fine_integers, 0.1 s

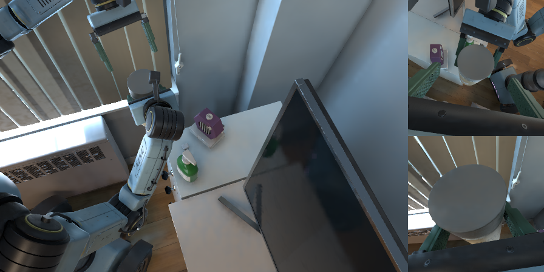R 460 -172 275, 52 62 -59, 77 -64 0, 77. L 486 -132 381, -34 -53 -78, -85 53 0, 110. Camera 83 -503 1029, 40 16 -90, 44 -90 4
46031,-17250,27476,-22648,-10638,-11560,7652,48639,-13224,38121,12111,-21966,4301,11000

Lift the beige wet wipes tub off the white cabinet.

46049,-17278,27550,-22637,-10615,-11596,6671,48217,-13803,37122,12141,-21968,4328,11000
